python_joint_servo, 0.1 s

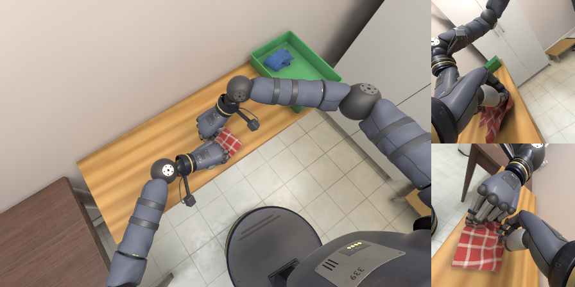R joints 75 12 -82 69 97 -61 -42, 555 75 50, 0 -2 -100, -5 100 -2, 0, tips 16 46 122, 24 57 125, 5 47 121, -10 43 56, -22 42 51. L joints 50 48 -66 97 123 -50 -72, 469 76 42, -1 -45 -89, 2 89 -45, 0, tips 17 -44 123, 16 -54 126, 5 -42 121, -10 -43 56, -22 -42 51. Torso joints 639. Base. Camera 303 191 751, 31 -16 -94, -48 -88 -1
right.servo_j([1.304, 0.205, -1.426, 1.208, 1.700, -1.065, -0.740])
right.gripper.move(0.000)
right.move_thumb(0.016, 0.046, 0.122)
right.move_index(0.024, 0.057, 0.125)
right.move_middle(0.005, 0.047, 0.121)
right.move_ring(-0.010, 0.043, 0.056)
right.move_little(-0.022, 0.042, 0.051)
left.servo_j([0.874, 0.844, -1.143, 1.701, 2.141, -0.879, -1.252])
left.gripper.move(0.000)
left.move_thumb(0.017, -0.044, 0.123)
left.move_index(0.016, -0.054, 0.126)
left.move_middle(0.005, -0.042, 0.121)
left.move_ring(-0.010, -0.043, 0.056)
left.move_little(-0.022, -0.042, 0.051)
torso.move(0.639)
base.move(0.000, 0.000, 0.000)

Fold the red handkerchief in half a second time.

right.servo_j([1.309, 0.223, -1.419, 1.221, 1.706, -1.078, -0.742])
right.move_thumb(0.018, 0.064, 0.112)
right.move_index(0.021, 0.044, 0.120)
right.move_middle(0.005, 0.041, 0.118)
right.move_ring(-0.010, 0.043, 0.055)
left.servo_j([0.874, 0.844, -1.143, 1.701, 2.142, -0.879, -1.253])
left.move_thumb(0.018, -0.067, 0.111)
left.move_index(0.019, -0.037, 0.119)
left.move_middle(0.005, -0.038, 0.118)
left.move_ring(-0.011, -0.042, 0.056)
left.move_little(-0.021, -0.042, 0.052)
